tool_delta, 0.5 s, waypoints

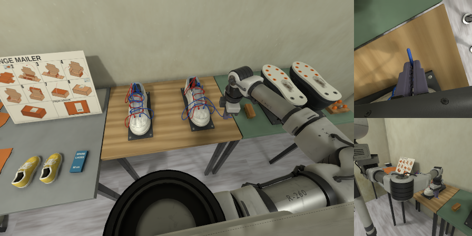R 229 557 424, 4 100 1, -6 1 -100, 4. Base. Head -9 54. Camera 617, 0 80 59, 100 0 0

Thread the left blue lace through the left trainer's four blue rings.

R558488362517522481496 B500500500
